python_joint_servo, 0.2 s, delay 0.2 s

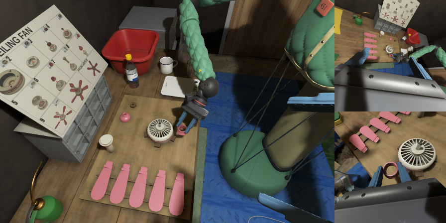R joints 73 26 -113 115 10 -52 -97, 641 123 99, 56 49 -67, 65 -76 0, 40. L joints 15 62 26 120 -78 88 10, 601 505 598, 52 -61 -60, -49 -79 38, 110. Torso joints 796. Camera 745 593 792, -5 -63 -77, -100 9 -1
right.servo_j([1.272, 0.449, -1.967, 2.004, 0.179, -0.914, -1.700])
right.gripper.move(0.040)
left.servo_j([0.255, 1.076, 0.450, 2.093, -1.358, 1.538, 0.183])
left.gripper.move(0.110)
torso.move(0.796)

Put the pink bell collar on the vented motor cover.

right.servo_j([1.351, 0.477, -1.937, 1.939, 0.288, -0.877, -1.718])
right.gripper.move(0.000)
